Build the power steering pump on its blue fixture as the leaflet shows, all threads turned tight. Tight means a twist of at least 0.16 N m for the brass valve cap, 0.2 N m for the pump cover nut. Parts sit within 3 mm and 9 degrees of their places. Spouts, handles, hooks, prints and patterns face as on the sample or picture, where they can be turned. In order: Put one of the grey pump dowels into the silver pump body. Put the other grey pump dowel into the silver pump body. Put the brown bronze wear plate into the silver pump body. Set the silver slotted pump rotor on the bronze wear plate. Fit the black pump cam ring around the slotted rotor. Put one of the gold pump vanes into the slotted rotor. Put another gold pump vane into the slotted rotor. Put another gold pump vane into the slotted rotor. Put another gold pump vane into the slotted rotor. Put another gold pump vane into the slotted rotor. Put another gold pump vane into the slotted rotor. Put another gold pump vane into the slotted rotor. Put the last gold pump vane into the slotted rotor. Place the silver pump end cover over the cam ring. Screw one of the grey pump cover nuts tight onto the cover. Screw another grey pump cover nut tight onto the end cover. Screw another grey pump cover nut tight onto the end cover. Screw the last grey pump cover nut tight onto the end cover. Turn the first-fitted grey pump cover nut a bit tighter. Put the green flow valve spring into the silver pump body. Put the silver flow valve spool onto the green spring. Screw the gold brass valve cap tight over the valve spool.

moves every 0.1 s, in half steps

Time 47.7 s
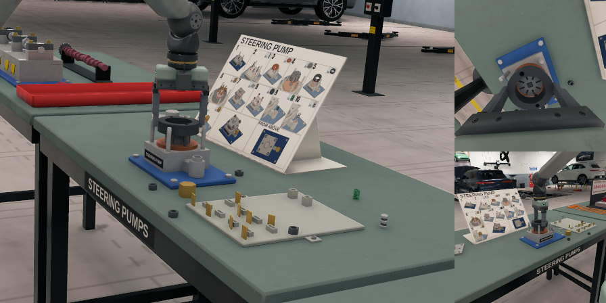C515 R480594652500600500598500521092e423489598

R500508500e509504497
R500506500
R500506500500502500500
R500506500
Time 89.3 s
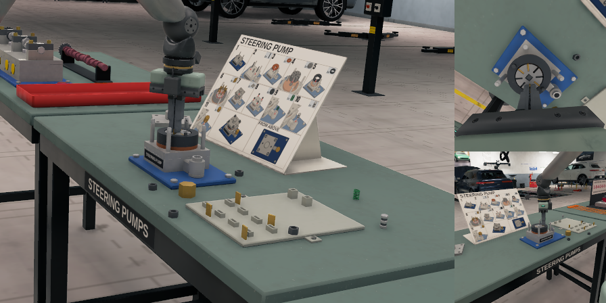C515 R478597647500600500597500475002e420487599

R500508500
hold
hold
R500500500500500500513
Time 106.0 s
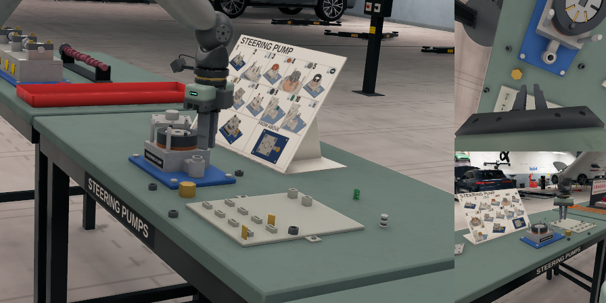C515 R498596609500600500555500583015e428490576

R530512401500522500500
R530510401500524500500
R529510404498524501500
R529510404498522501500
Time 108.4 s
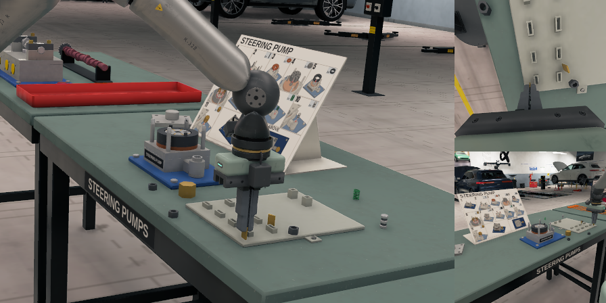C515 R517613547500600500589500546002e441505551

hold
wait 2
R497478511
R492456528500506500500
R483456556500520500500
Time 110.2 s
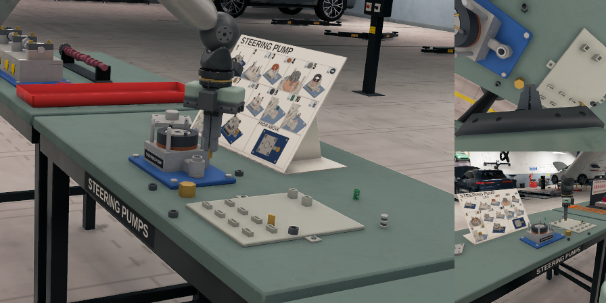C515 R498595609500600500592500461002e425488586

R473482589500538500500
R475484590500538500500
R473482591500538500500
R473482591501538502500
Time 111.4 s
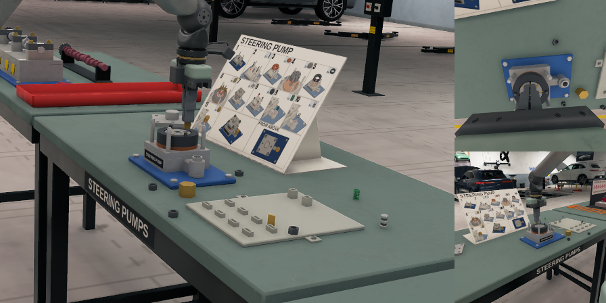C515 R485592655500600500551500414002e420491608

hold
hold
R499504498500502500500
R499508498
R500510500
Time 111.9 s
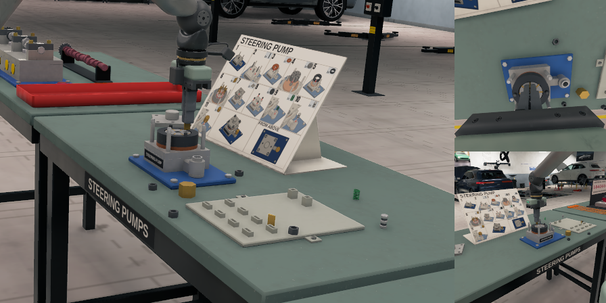C515 R485593655500600500550500414002e421491608

R500510500
R500510500
R500510500
R500510500
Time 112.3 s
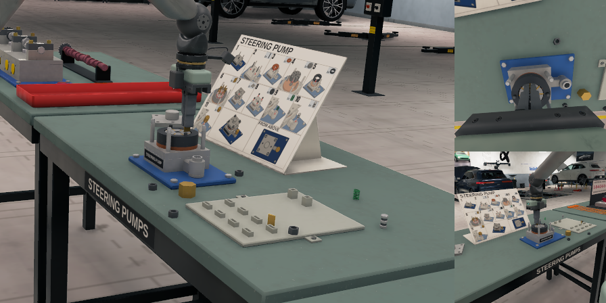C515 R485595655500600500550500414002e421492608

R500510500
R500510500
R500508500
R500504500
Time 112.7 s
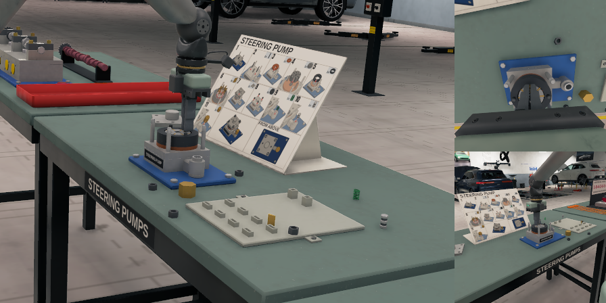C515 R485597655500600500550500414002e422492609

hold
hold
R500500500502500499513
hold
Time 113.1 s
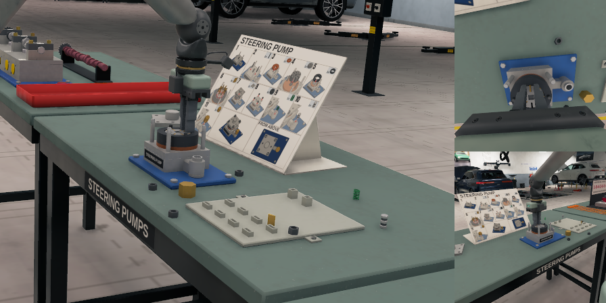C515 R485597655500600501550500414015e422492609

hold
hold
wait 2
R502478493
R509458482498502501500
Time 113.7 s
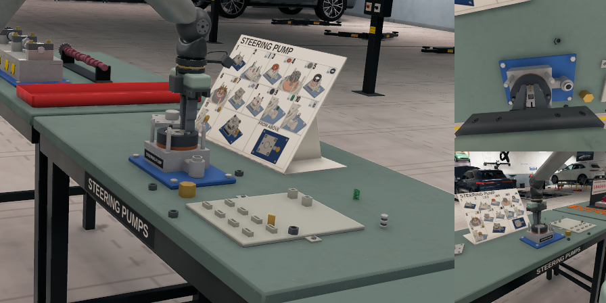C515 R485597655500600501550500414015e421491608

R521460457498510501500
R533476434500520500500
R539494420500530500500
R539508415500534500500
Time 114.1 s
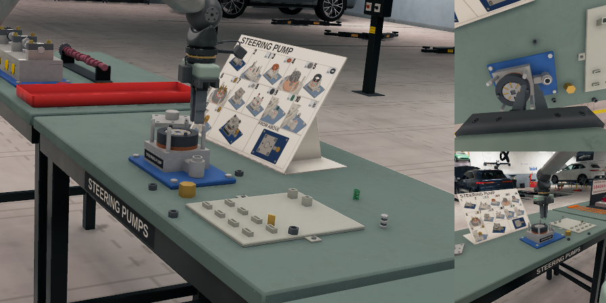C515 R491590641500600500537500407015e421489602

R542516412500534500500
R542514412500534500500
R540514413500536500500
R540516413500536500500
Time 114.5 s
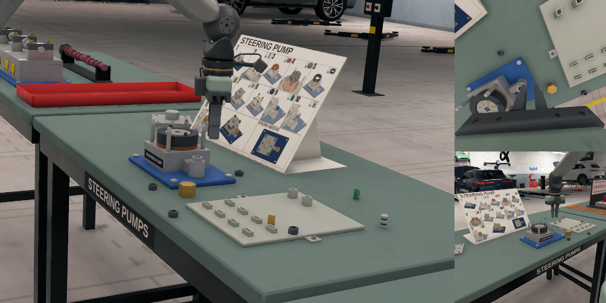C515 R501593622500600500511500401015e425490597

R542514412500534500500
R543514414500534500500
R541516415500534500500
R542516412500534500500
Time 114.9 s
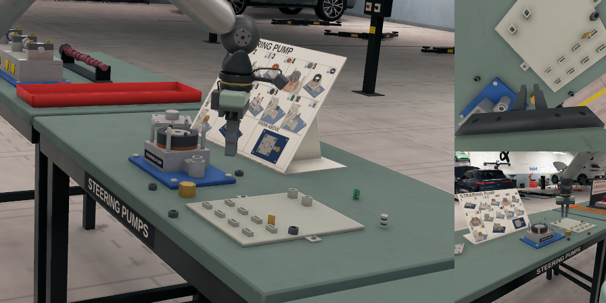C515 R511596602500600500484500401015e432494592

R542514412500534500500
R541514415498534501500
R541514415498536501500
R540516413499536498500
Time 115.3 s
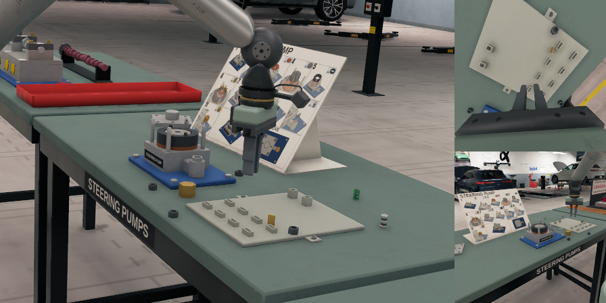C515 R520599583499600500458499409015e440500587

R540518413499534498500
R539524420500532500500
R529536442500528500500
R518542465499522498500
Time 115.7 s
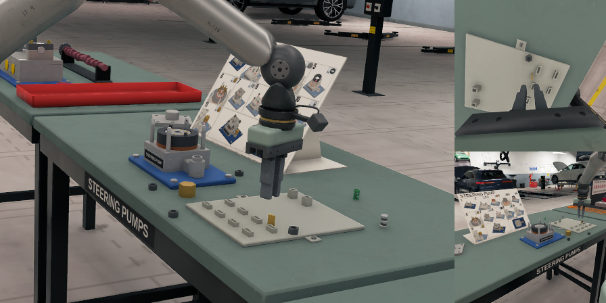C515 R528605566499600500437500423015e448508581

R508526485499514498500
R501508496
hold
hold
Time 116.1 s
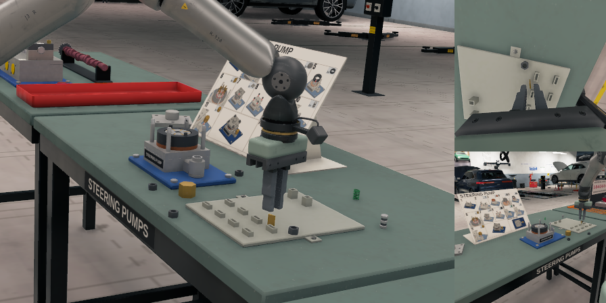C515 R529609564500600500432500427015e450510581

R501518502500498500500
R499530503
R498522501
hold
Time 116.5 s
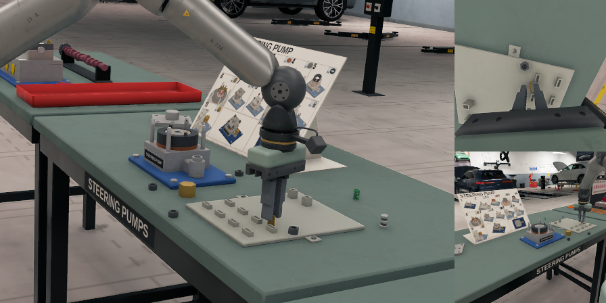C515 R529613564500600500432500426015e451512581

R500500500
R500500500500500500486
R500500500
hold
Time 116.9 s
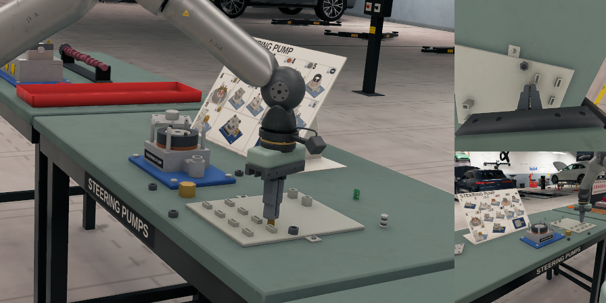C515 R529613564500600500432500426002e451512581

hold
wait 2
R495478510500498500500
R487456523500496500500
R471454546500484500500
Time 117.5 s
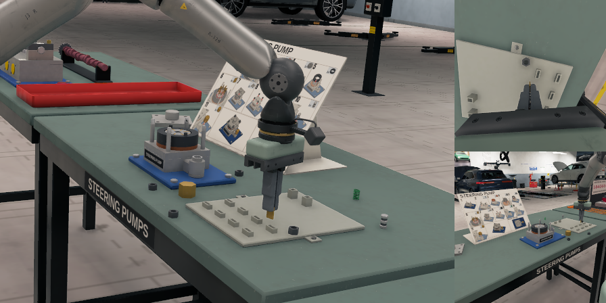C515 R528608567500600500434500425002e448509582

R457466567500470500500
R451472580500464500500
R449474580500464500500
R449478580501464502500
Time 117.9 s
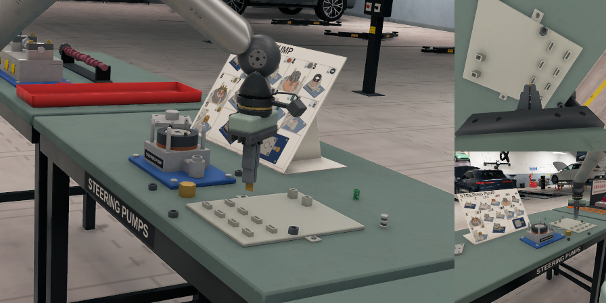C515 R517601583501600500455500411002e438498587

R451478580501464502500
R451478580501464502500
R449478580500464500500
R449478582500464500500
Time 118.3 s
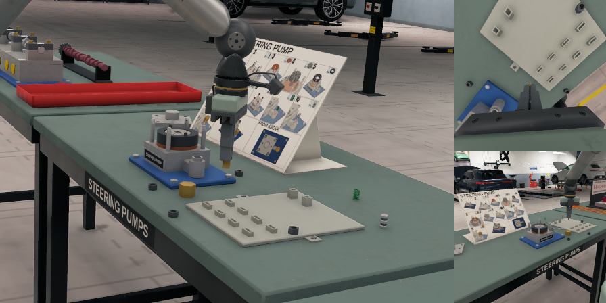C515 R506596601500600500482500402002e428491592

R451476580500464500500
R451476580500464500500
R451476580500464500500
R449478580501464502500
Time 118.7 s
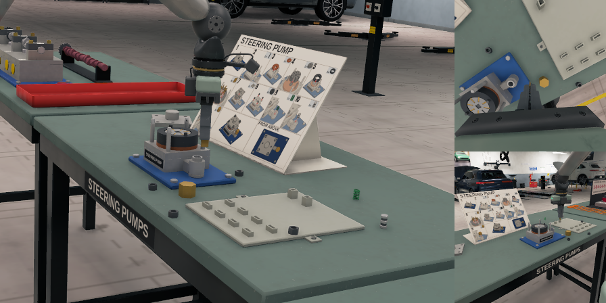C515 R496592617501600500506500400002e420486595

R449478580501464502500
R451478580500464500500
R451480580500464500500
R451488580501466502500
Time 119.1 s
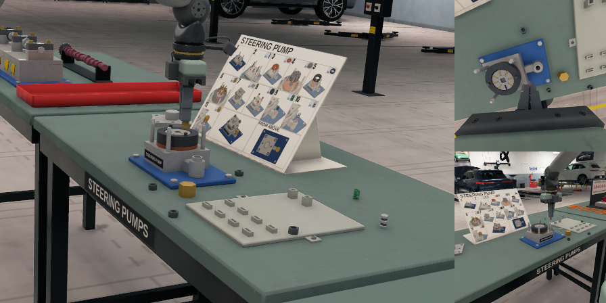C515 R484587634500600500534500406002e413484598

R455500574501470502500
R469522553500482500500
R482538529
R492530513
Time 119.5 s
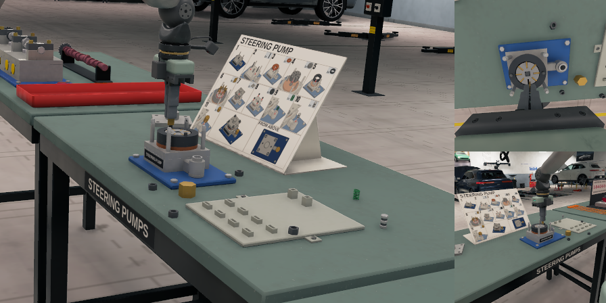C515 R476589648500600500551500414002e413485603

R497510503500500500500
hold
hold
R500502500
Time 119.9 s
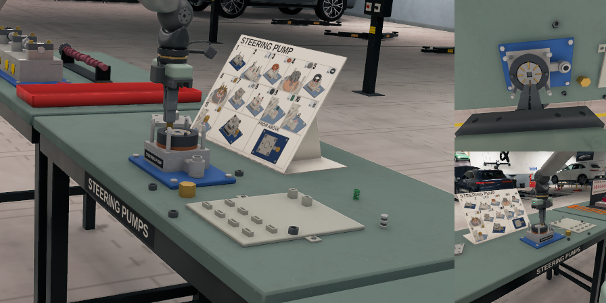C515 R475592649500600500551500414002e413485603

R500504500
R499508498
R499510498
R500510500
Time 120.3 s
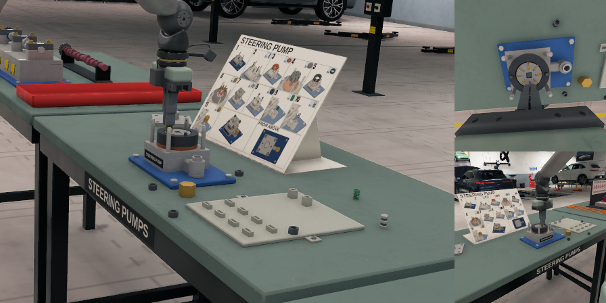C515 R475593649500600500551500414002e414485604

R500510500
R500510500
R500510500
R500510500
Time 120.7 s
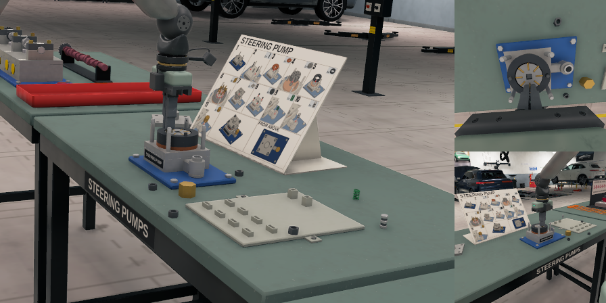C515 R475595649500600500551500414002e415486604

R500510500
R500508500
R500506500
hold
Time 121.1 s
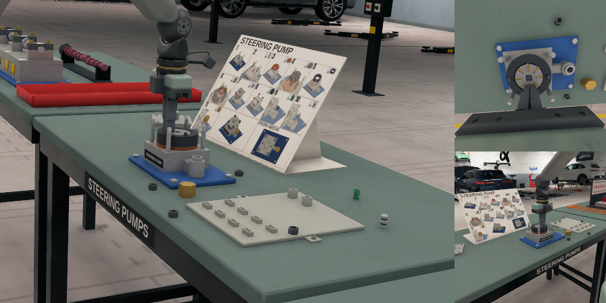C515 R475597649500600500551500414002e415487605

hold
hold
R500500500500500500513
hold
hold
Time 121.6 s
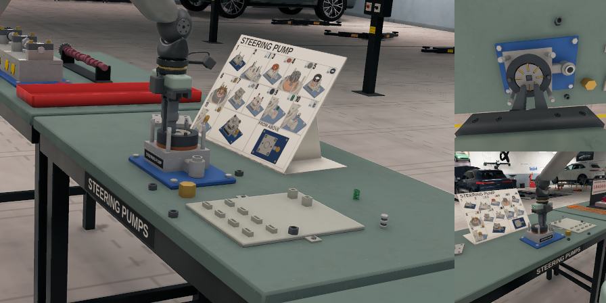C515 R475597649500600500551500414015e415487605

hold
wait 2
R500472500
R500446500
R498442501
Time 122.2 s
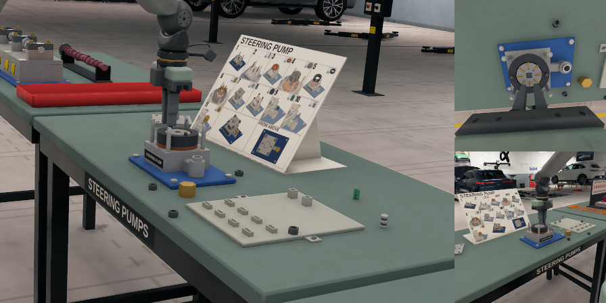C515 R475593649500600500551500414015e413485603

R500454500
R500472500
hold
hold
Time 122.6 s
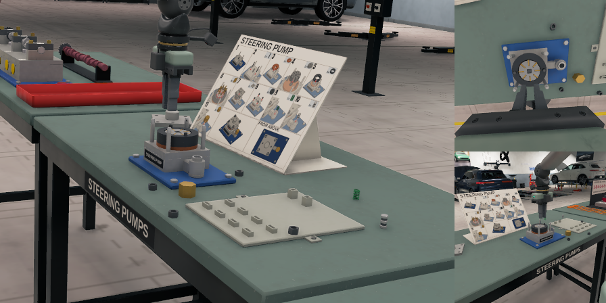C515 R475585649500600500551500414015e410483601

hold
hold
B500505500
B500514500
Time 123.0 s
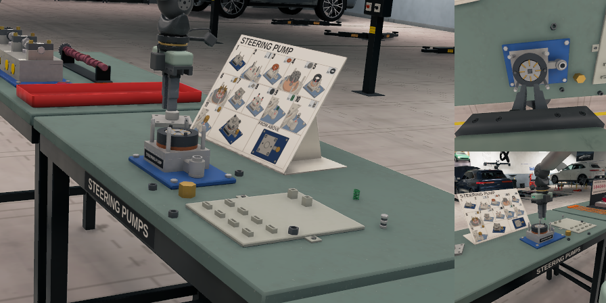C515 R474585650500600500551500414015e410483602

B501523500
B501532500
B500541500
B501548500
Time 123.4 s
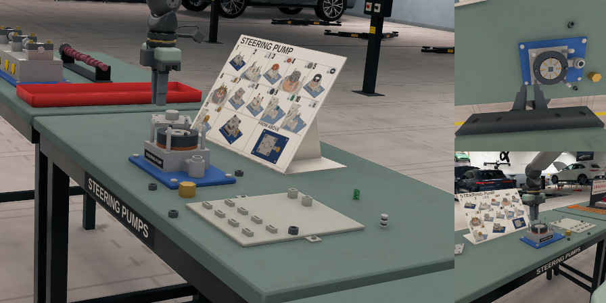C515 R466585664500600500551500414015e403483614

B501554500
B501559499
B501563499
B501566500
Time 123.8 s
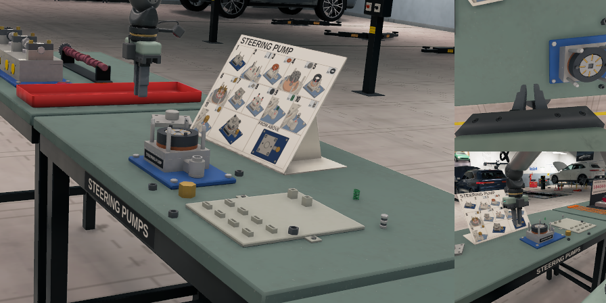C515 R454585684500600500550500414015e390483636

B502567500
B501566500
B500564500
B501562500
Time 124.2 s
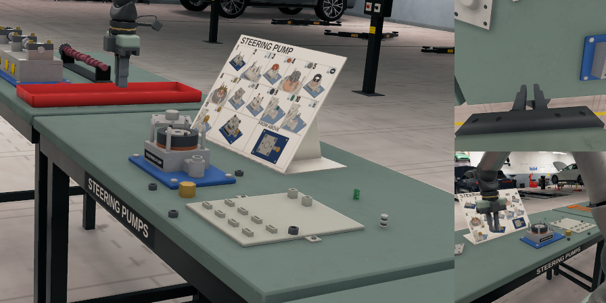C515 R437585712500600500550500414015e375483662

B502558500
B501552500
B500545500
B500537499
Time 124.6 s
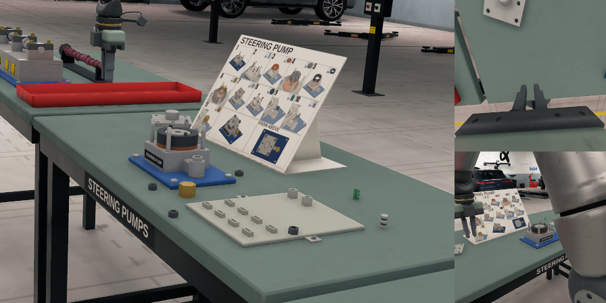C515 R426585732500600500550500414015e363483683

B501529499
B501520500
B500511500
hold
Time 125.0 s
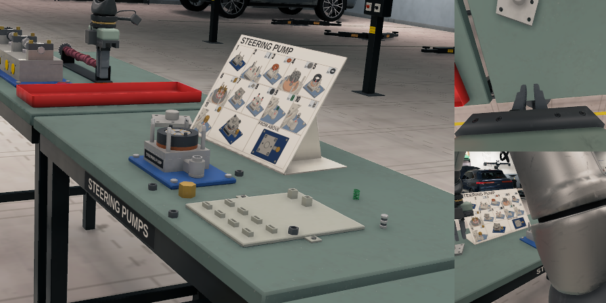C515 R422585738500600500550500414015e358483691

hold
hold
hold
hold
R525510517500500500540
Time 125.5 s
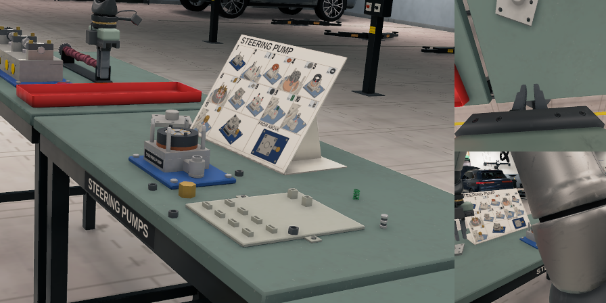C515 R422585738500600500550500414015e358483691

R551522534500500500540
R570532544500500500540
R575532549500500500514
R578534552
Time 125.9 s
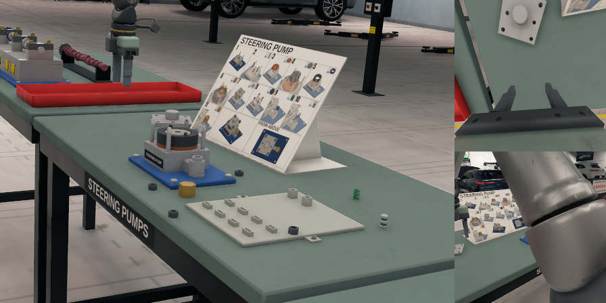C515 R434590746500600500550500414062e371493699

R579536554
R577534552
R579534554
R581534553
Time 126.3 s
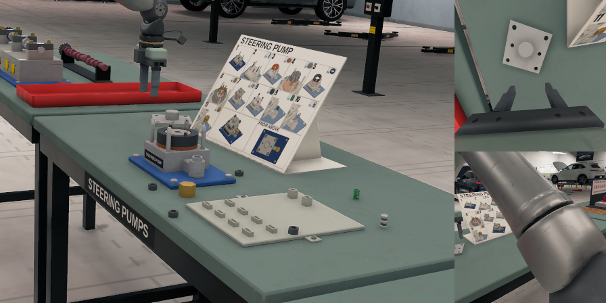C515 R454598759499600499550500414062e385511709

R576536551
R559538539
R540538527
R521522512
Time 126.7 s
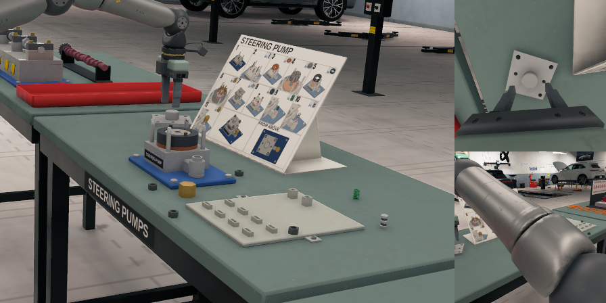C515 R467607768499600499550500414062e394534717

R506508504
hold
hold
R502514499
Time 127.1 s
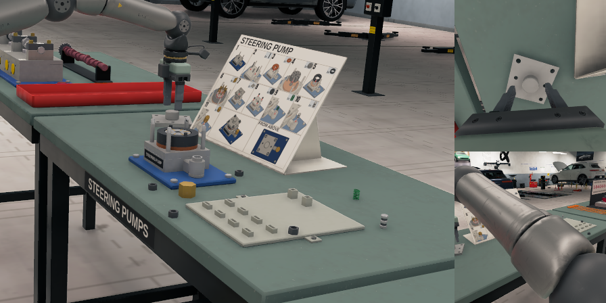C515 R468608769500600500550500414062e395536717

R502528499
R500534500502500499500
R500530500
R499518498
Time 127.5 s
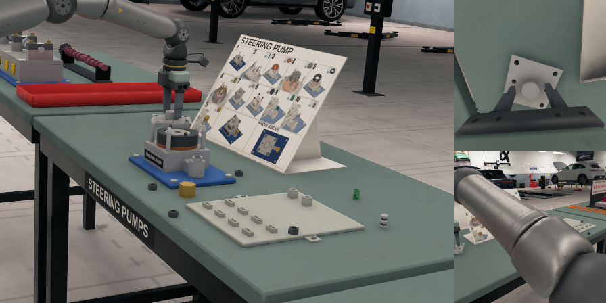C515 R468614769500600501550500414062e396537717

hold
hold
hold
R501500502500500500460
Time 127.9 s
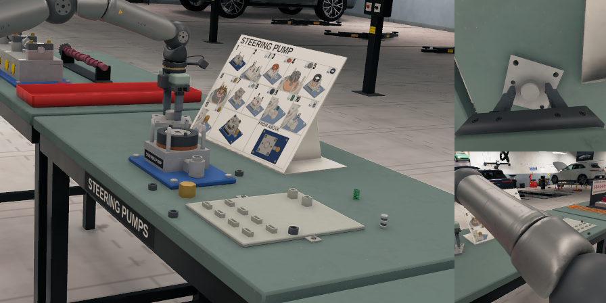C515 R468615769500600501550501414062e396537717

R500500500500500500460
R500500500500500500460
R500500500500500500490
R500500500500500500490
R500500500500500500490
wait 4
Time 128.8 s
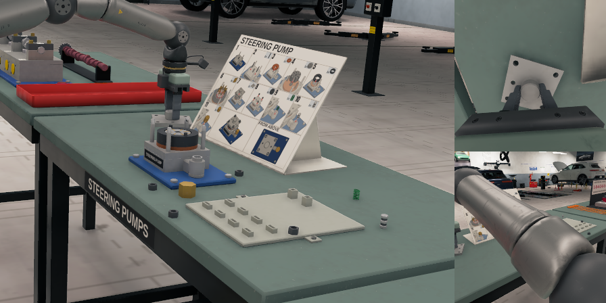C515 R468615769500600501550500414038e396537717

R491470486500496500500
R482438470500494500500
R469418451500494500500
R458424436500492500500
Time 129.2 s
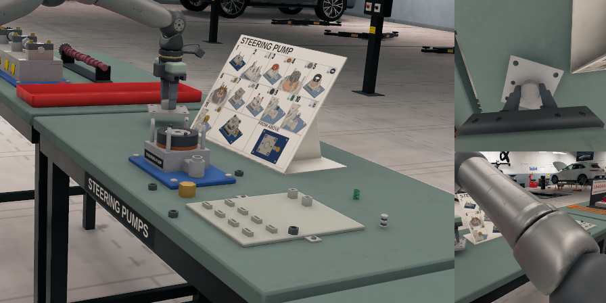C515 R465607764500600501553500415038e392524712

R456428424500492500500
R463432415500492500500
R476444409498490501500
R489452403498492501500
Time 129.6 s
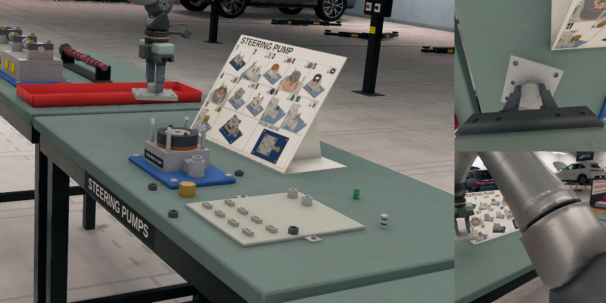C515 R456591744501600501559500420038e383503699

R499460397500492500500
R509468396500492500500
R518476397498492501500
R525482397498492501500
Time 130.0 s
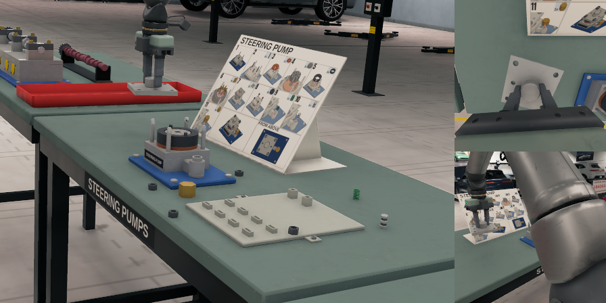C515 R458584721500600500564500423038e379495687

R530486395500492500500
R530488395500492500500
R532490394500492500500
R533490396500492500500
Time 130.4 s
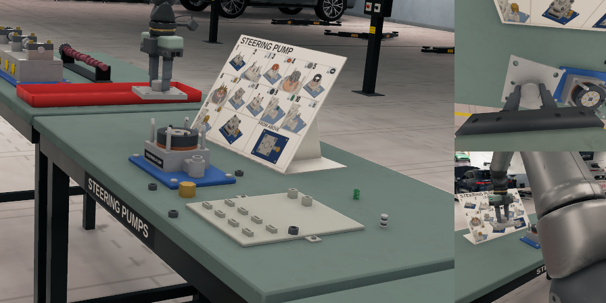C515 R465582697500600500569500428038e381495677

R533490396500492500500
R532490399500492500500
R532490399498492501500
R533490396497492499500
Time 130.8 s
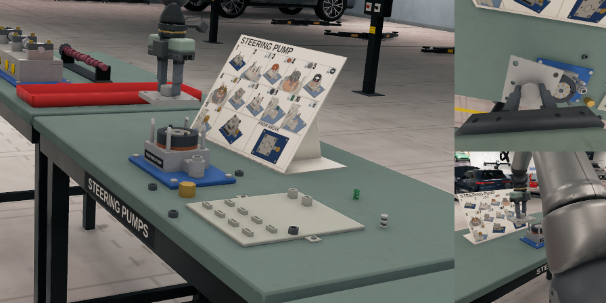C515 R472581674500600500574500433038e386498668

R533494396499492498500
R531498403500492500500
R521518430500492500500
R512534460
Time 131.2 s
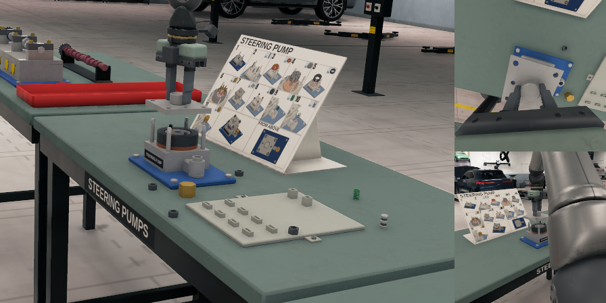C515 R479582654500600500578500437038e391503659

R505524484500498500500
hold
hold
hold
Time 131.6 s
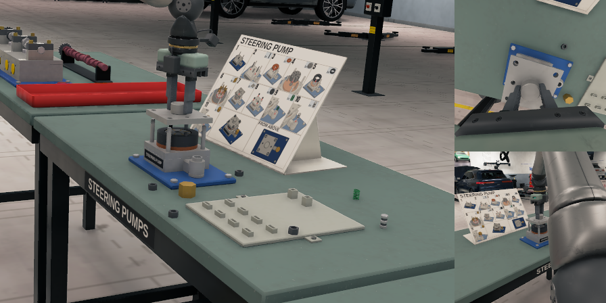C515 R480586652500600500579500438038e392505658

R498498501
R498502501
R499504503
R499508503500498500500
